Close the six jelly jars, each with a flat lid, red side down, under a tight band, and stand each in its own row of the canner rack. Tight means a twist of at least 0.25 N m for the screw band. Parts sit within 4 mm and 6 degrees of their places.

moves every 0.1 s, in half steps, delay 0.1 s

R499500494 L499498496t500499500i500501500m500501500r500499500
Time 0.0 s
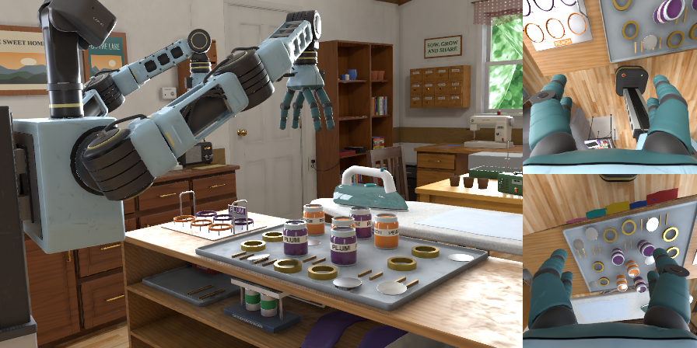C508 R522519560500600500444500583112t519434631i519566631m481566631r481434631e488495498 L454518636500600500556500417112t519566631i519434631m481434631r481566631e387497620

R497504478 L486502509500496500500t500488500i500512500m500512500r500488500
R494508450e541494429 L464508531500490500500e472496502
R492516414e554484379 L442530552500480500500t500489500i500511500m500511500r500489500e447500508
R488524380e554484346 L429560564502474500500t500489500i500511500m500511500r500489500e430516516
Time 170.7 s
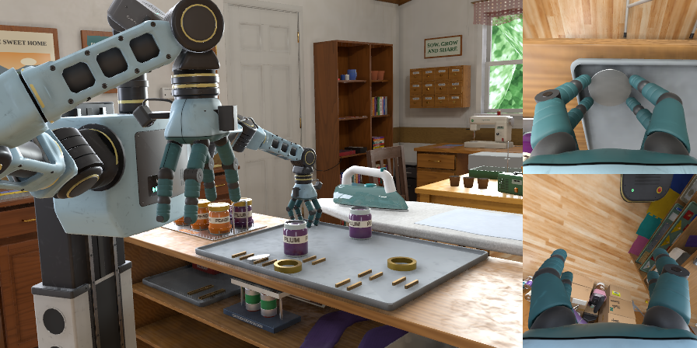C508 R477536421500600500535500594112t519434631i519566631m481566631r481434631e410513402 L529609696500600500571500429050t518533631i519467631m481467631r481533631e477528646

Lt500495500i500505500m500505500r500495500
hold
Lt500495500
Lt500498500i500499500m500505500r500495500
Lt500500499i500499500m500505500r500495500
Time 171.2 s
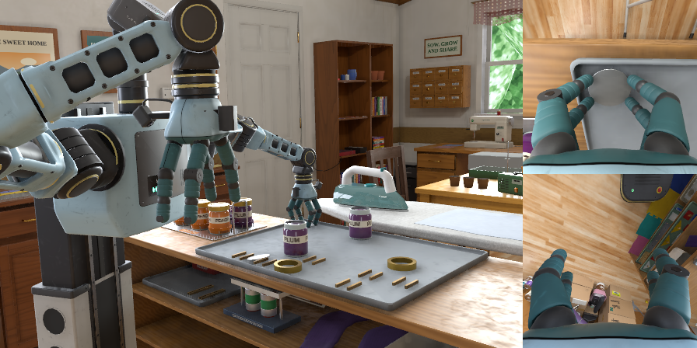C508 R477536421500600500535500594112t519434631i519566631m481566631r481434631e410513402 L529609695500600500571500429045t518531631i519469631m481469631r481531631e477528646

Lm500501500r500495500
Lt500496499i500506499m500505499r500495499
Lt500493499i500510498m500510498r500490498
hold
Li500508499
Lt500494500i500509499m500508499r500492499
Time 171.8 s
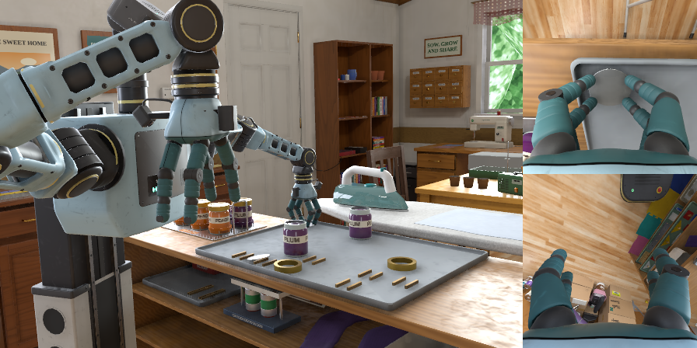C508 R477536421500600500535500594112t519434631i519566631m481566631r481434631e410513402 L529609695500600500571500429037t519527631i519473631m481474630r481527631e477528646

Lt500494499i500510498m500509498r500491498
Lt500493499i500511498m500510498r500489498
Lt500492498i500512497m500511497r500488497
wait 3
L498498500
L498476500
L498444500
L501398496498498500500
L505362486498496500500
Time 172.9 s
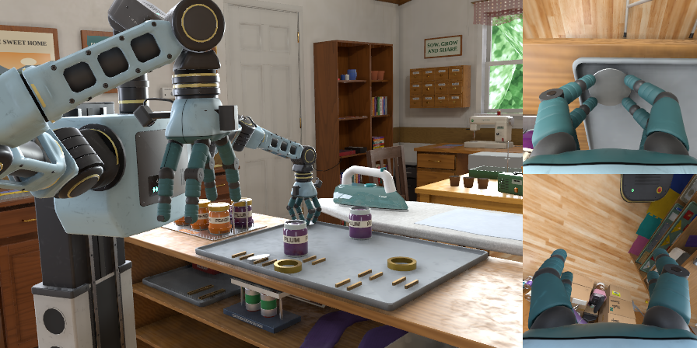C508 R477536422500600500535500594112t519434631i519566631m481566631r481434631e410513402 L529606696500600500571500429037t519527630i519473631m481474630r481526630e475527646

L520350462500494500500
L541358437500492500500
L562386405500492500500
L580414385500492500500
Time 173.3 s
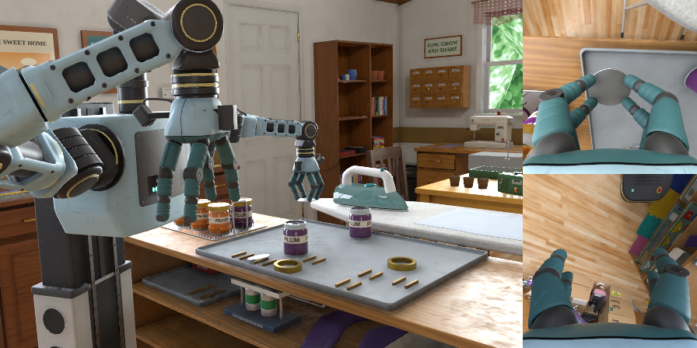C508 R477536421500600500535500594112t519434631i519566631m481566631r481434631e410513402 L532584691500600500572500431037t519526630i519473631m481474630r481526630e469522647

L590446368500494500500
L595466361498494500500
L598484356498494500500
L596492358498492500500
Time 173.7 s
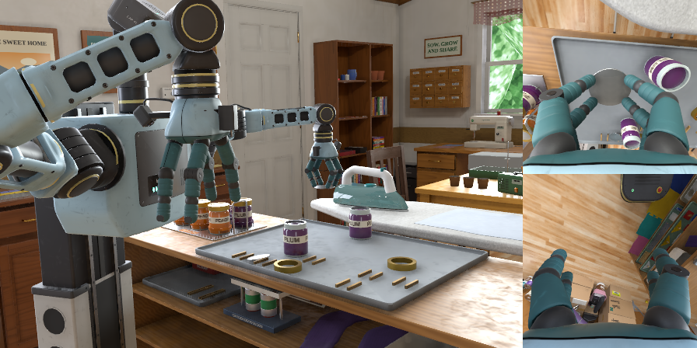C508 R477536421500600500535500594112t519434631i519566631m481566631r481434631e410513402 L546572671500600501575500434037t519526630i519473631m481474630r481526630e473522646

L587496371
L571498391500494498500
L545498430
L520498464
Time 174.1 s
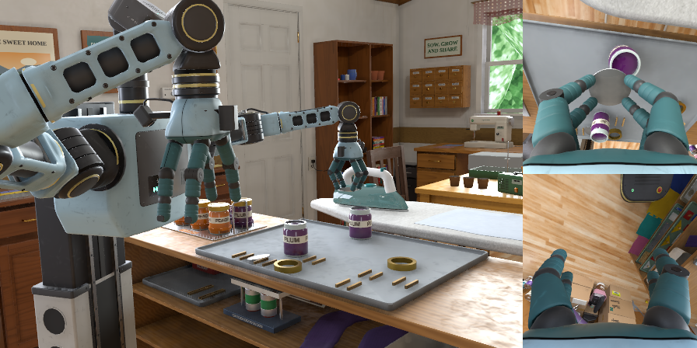C508 R477536421500600500535500594112t519434631i519566631m481566631r481434631e410513402 L561571649500600500578500437037t519526630i519473631m481474630r481526631e485525642

hold
L498498499
hold
hold
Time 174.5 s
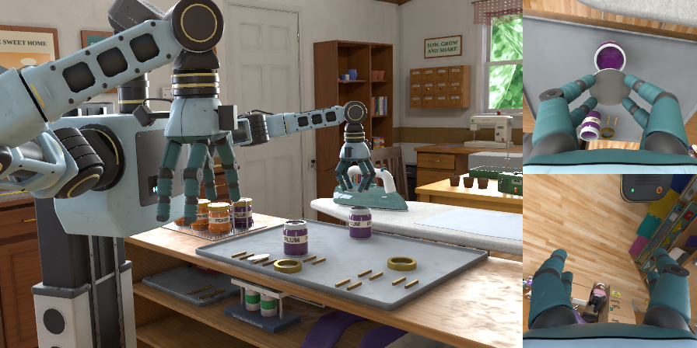C508 R477536421500600500535500594112t519434631i519566631m481566631r481434631e410513402 L564571645500600500578500438037t519526630i519473631m481474630r481526631e488526641

hold
L510520516
L521544530
L524568533
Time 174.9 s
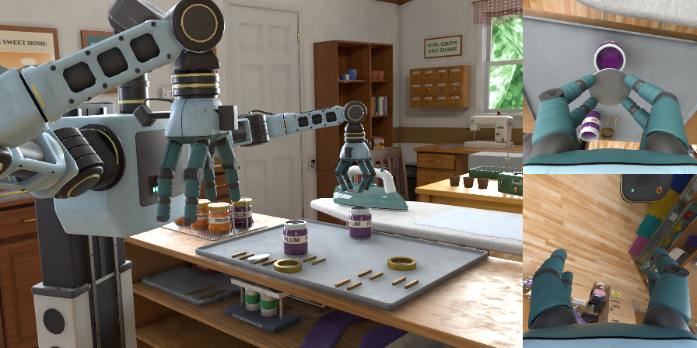C508 R477536421500600500535500594112t519434631i519566631m481566631r481434631e410513402 L564572645500600500578500438037t519526630i519473631m481474630r481526631e488526641

L519578526500500500500
L509562514
L501540506
L498516500
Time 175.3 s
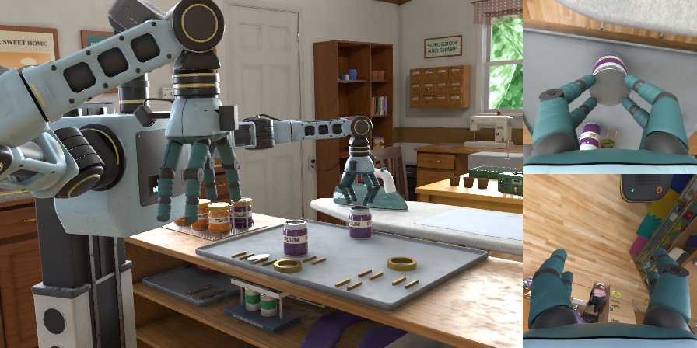C508 R477536421500600500535500594112t519434631i519566631m481566631r481434631e410513402 L568584650500600499578500438037t519526630i519473631m481474630r481526631e492529638

hold
hold
hold
Lr500489497
Lt500498500i500506499m500505499r500495499
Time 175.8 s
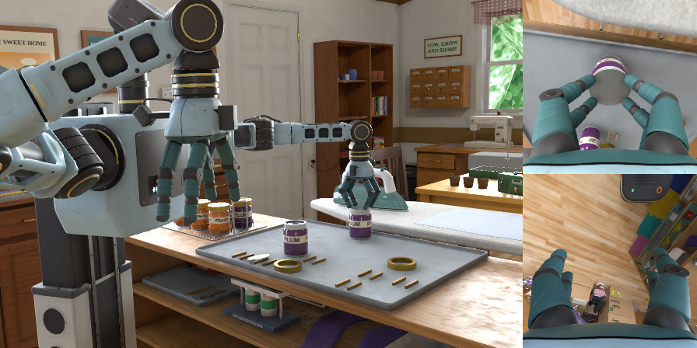C508 R477536421500600500535500594112t519434631i519566631m481566631r481434631e410513402 L568586650500600500578500438037t519526630i519473631m481474630r481526631e492530638

Lt500508501i500494501m500494501r500506501
Lt500514501i500486501m500486501r500514501
Lt500516500i500484500m500484500r500516500
Lt500510500i500488500m500488500r500512500
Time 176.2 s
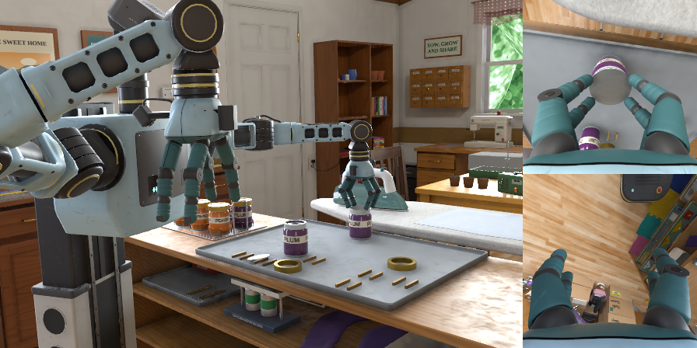C508 R477536421500600500535500594112t519434631i519566631m481566631r481434631e410513402 L568586650500600500578500438052t519535631i519467631m481467631r481533631e492530638

hold
Li500498500m500498500r500502500
L498496499
L500482490500506500500t500499500
L504468472500512500500
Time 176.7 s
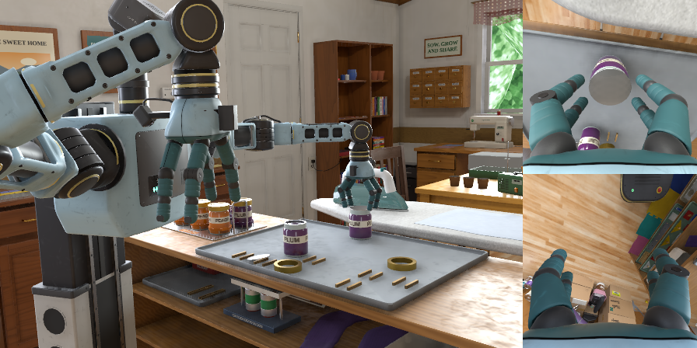C508 R477536421500600500535500594112t519434631i519566631m481566631r481434631e410513402 L568586650500600500578500438067t519542631i519458631m481459631r481541631e492530638

L512466427500522500500
L520476382500530500500
L525486350500536500500e531504483
L528494337500538500500e541506472
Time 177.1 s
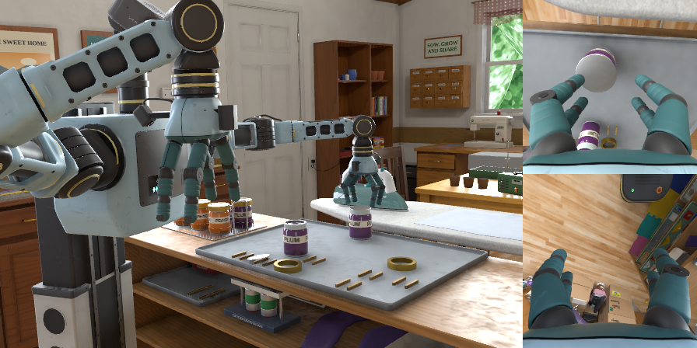C508 R477536422500600500535500594112t519434631i519566631m481566631r481434631e410513402 L570582641500600500571500430067t519542631i519458631m481459631r481541631e493530638

L529496335498538500500
L529500333498538500500
L529506333498538500500
L527514335498540500500
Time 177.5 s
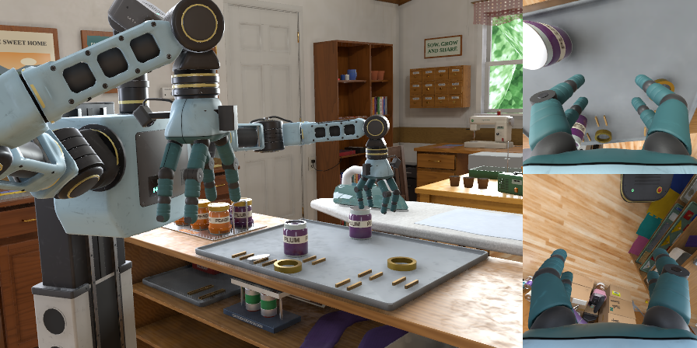C508 R477536421500600500535500594112t519434631i519566631m481566631r481434631e410513402 L575581614500600500555500416067t519541631i519458631m481459631r481541631e501531632

L528532339500540500500
L525552350498538499500
L518572385500534498500
L511580424498528499500
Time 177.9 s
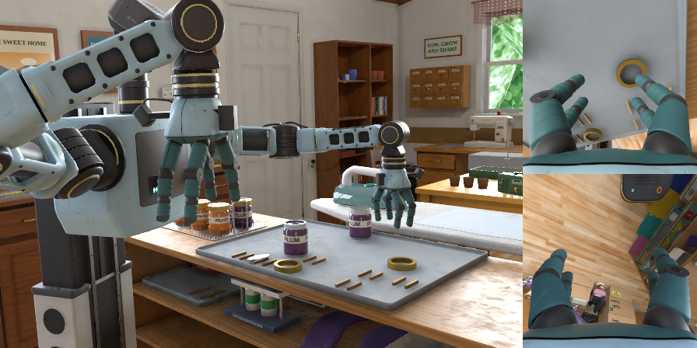C508 R477536421500600500535500594112t519434631i519566631m481566631r481434631e410513402 L580586587499600501534501406067t519541631i519458631m481459631r481541631e511535620

L505560462500518498500
L501534485498510499500
hold
hold
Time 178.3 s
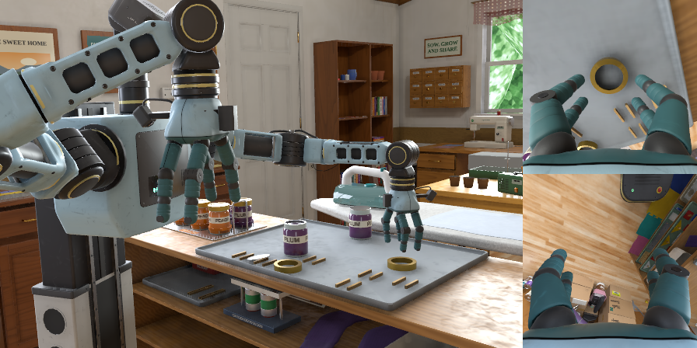C508 R477536421500600500535500594112t519434631i519566631m481566631r481434631e410513402 L581596577500600500522500402067t519541631i519458631m481459631r481541631e514539614

hold
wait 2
L499500502
L499500504
hold
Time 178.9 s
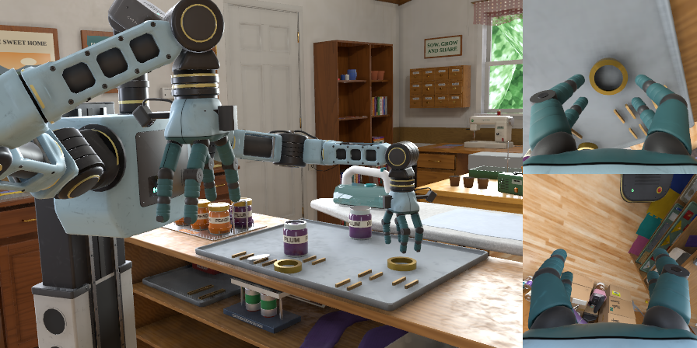C508 R477536421500600500535500594112t519434631i519566631m481566631r481434631e410513402 L581597577500600499522499402067t519541631i519458631m481459631r481541631e514540615

hold
hold
L497518503e503498497
L497538503
